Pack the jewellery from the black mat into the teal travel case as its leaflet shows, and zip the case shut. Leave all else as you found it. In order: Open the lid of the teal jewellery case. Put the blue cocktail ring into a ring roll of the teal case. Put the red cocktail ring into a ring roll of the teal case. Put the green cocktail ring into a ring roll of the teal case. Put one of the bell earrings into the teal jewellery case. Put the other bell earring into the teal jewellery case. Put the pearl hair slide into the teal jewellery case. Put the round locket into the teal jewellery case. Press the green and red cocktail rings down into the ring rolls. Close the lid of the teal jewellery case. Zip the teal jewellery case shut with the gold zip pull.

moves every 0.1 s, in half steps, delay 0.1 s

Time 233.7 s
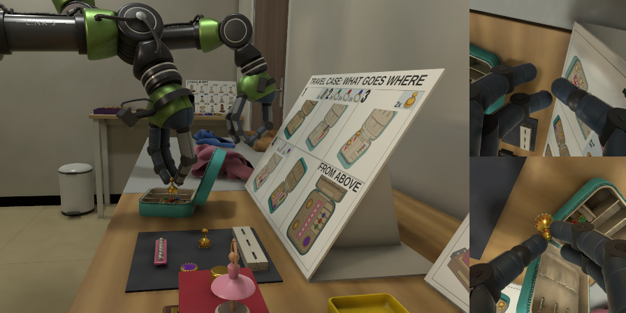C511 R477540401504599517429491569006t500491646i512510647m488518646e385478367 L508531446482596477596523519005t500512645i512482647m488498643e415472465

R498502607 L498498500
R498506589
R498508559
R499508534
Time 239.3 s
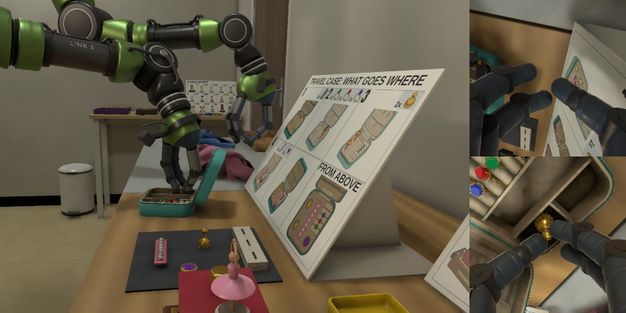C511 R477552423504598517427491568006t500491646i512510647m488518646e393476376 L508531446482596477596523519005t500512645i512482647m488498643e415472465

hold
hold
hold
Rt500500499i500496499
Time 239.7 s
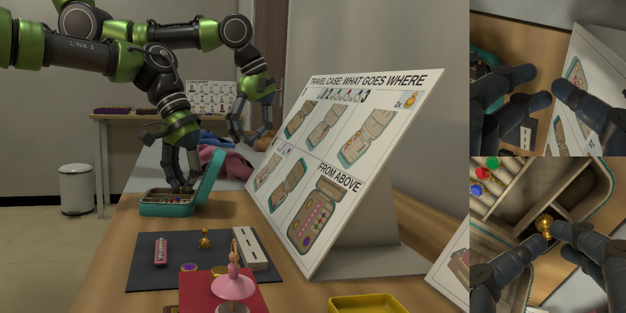C511 R477552423504598517427491568006t500491646i512510647m488518646e393476376 L508531446482596477596523519005t500512645i512482647m488498643e415472465

Rt500500499i500498499
Rt500501500i500501500
Rt500499500i500502500m500502500
Rt500498500i500503500m500504500
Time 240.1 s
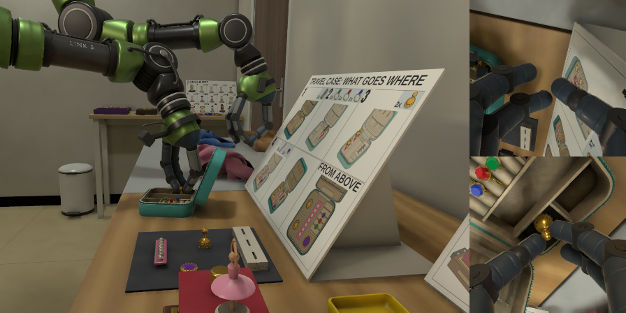C511 R477552423504598517427491568007t500490646i512511647m488518646e393476376 L508531446482596477596523519005t500512645i512482647m488498643e415472465

Rm500502500
Rt500498500m500498500
Rt500496500i500502500m500495500
Ri500501500m500494500
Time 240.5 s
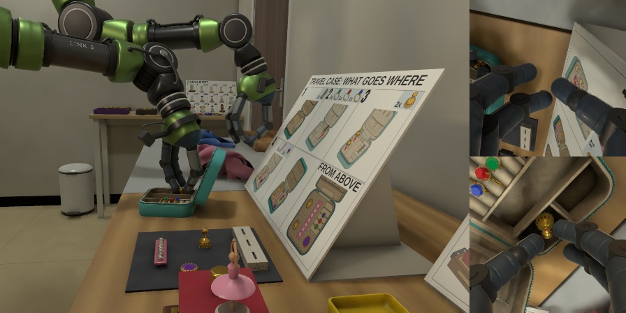C511 R477552423504598517427491568012t500488646i512513647m488520646e393476376 L508531446482596477596523519005t500512645i512482647m488498643e415472465

R498496498
R498494498
R498488498
R498478498
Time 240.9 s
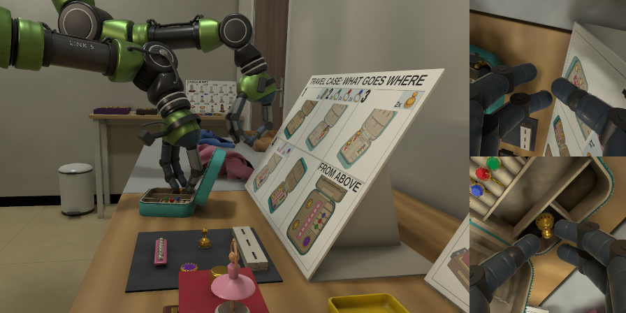C511 R477552423504598517427491568013t500485646i512514647m488515646e393476376 L508531446482596477596523519005t500512645i512482647m488498643e415472465

R498478500
R498484500
hold
hold
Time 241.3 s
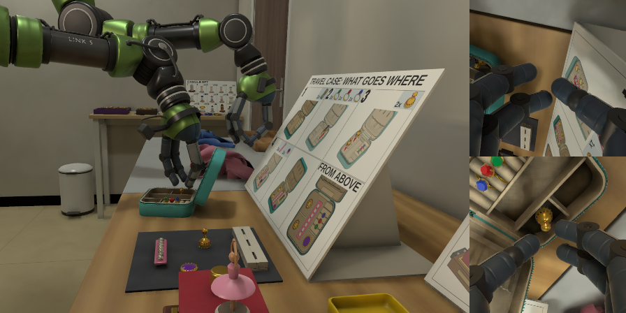C511 R477549423504598517427491568013t500484646i512514647m488514646e392476376 L508531446482596477596523519005t500512645i512482647m488498643e415472465

hold
hold
hold
hold
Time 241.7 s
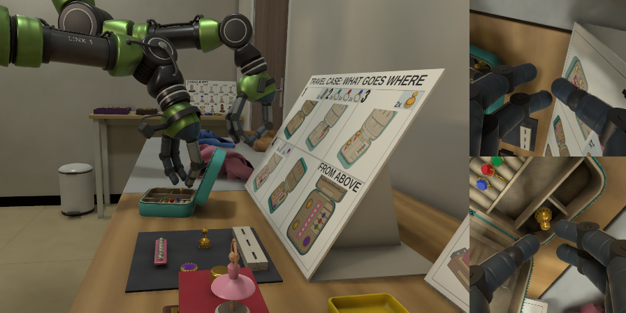C511 R477548423504598517427491568013t500484646i512514647m488514646e392476376 L508531446482596477596523519005t500512645i512482647m488498643e415472465

hold
hold
hold
R497490496t500496500i500504500m500504500
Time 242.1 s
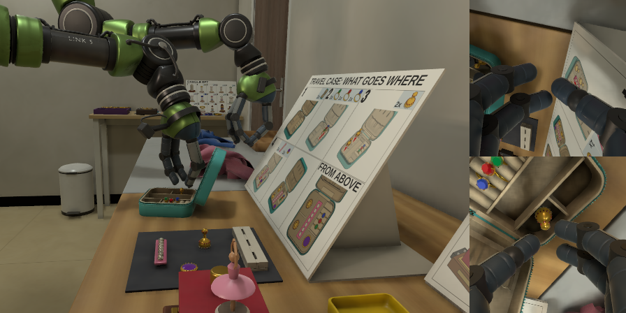C511 R477548423504598517427491568013t500484646i512514647m488514646e392476376 L508531446482596477596523519005t500512645i512482647m488498643e415472465

R499478492
R497468478t500497500m500503500
R496464458
R494470428
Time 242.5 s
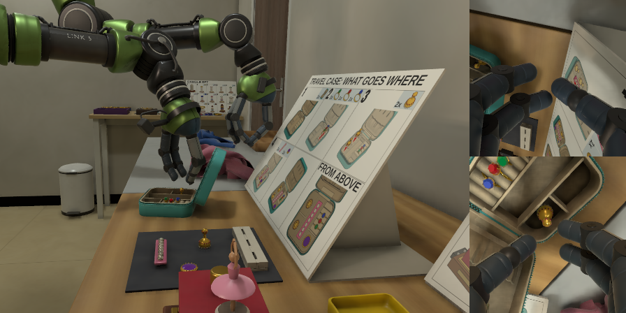C511 R477545421504598517427491568019t500481646i512518647m488518646e390477374 L508531446482596477596523519005t500512645i512482647m488498643e415472465

R497478404
R495488386
R494492378
R493496374
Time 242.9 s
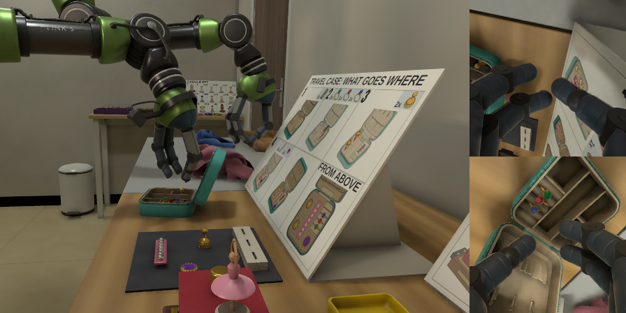C511 R476541407504598517427491568020t500481646i512518647m488518646e385478368 L508531446482596477596523519005t500512645i512482647m488498643e415472465

R495496374
R502496379
R514496391
R537496414
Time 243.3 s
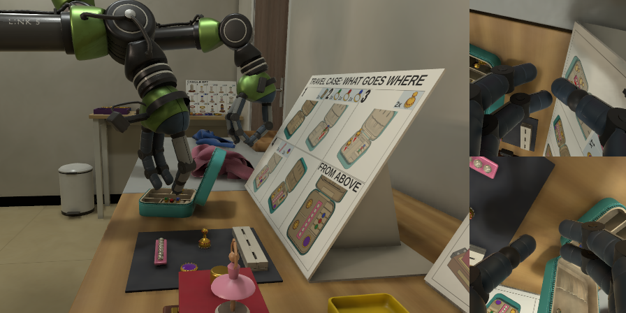C511 R476541383504598518427490568020t500481646i512518647m488518646e378480361 L508531446482596477596523519005t500512645i512482647m488498643e415472465

R560496438
R574498464
R572502482
R556506495
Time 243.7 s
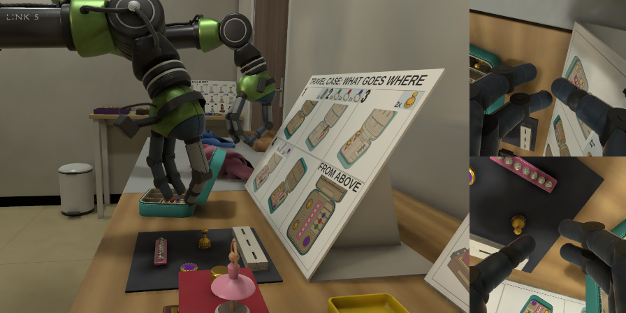C511 R484541373503598518427490568020t500481646i512518647m488518646e384479362 L508531446482596477596523519005t500512645i512482647m488498643e415472465

R532506498
R514504500
hold
hold
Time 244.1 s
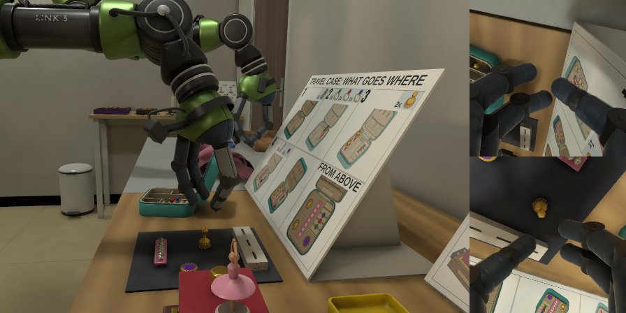C511 R492542372503598517427491568020t500481646i512518647m488518646e391477363 L508531446482596477596523519005t500512645i512482647m488498643e415472465

hold
hold
hold
hold
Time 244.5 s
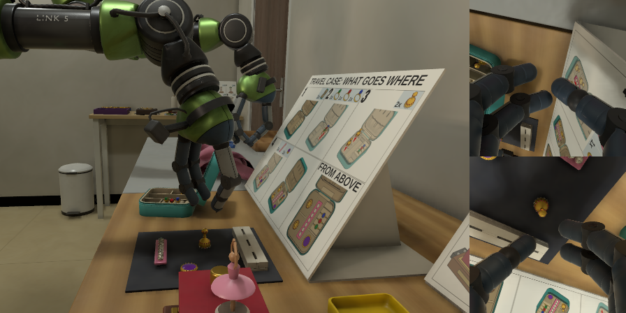C511 R492542372504598517427491568020t500481646i512518647m488518646e392477363 L508531446482596477596523519005t500512645i512482647m488498643e415472465

hold
hold
hold
hold
